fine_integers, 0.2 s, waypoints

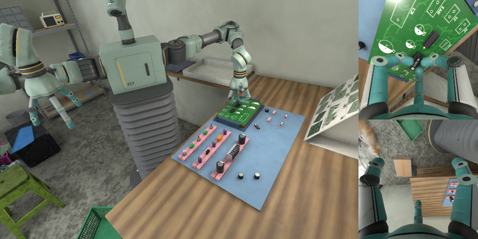R 354 -281 319, 0 0 -100, 0 100 0, 142, tips 0 -82 147, 71 41 147, -71 41 147. L 202 490 76, 0 -1 -100, 15 -99 1, 15, tips 0 15 131, 16 -10 132, -12 -4 130. Base. Camera 955 -1 624, -79 16 -59, 28 95 -12
35369,-28132,31851,0,-31396,-19,14210,0,-8183,14668,7069,4080,14675,-7070,4080,14674,20244,48975,7580,31269,2418,25,1465,0,1471,13131,1600,-970,13209,-1185,-415,12998,0,0,0

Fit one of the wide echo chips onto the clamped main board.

35404,-28128,31842,2,-31403,-24,14210,0,-8180,14669,7067,4080,14675,-7068,4079,14675,18643,49642,5557,31349,1238,-42,144,0,1079,12821,700,-270,12609,-582,-397,12638,1,-56,-11
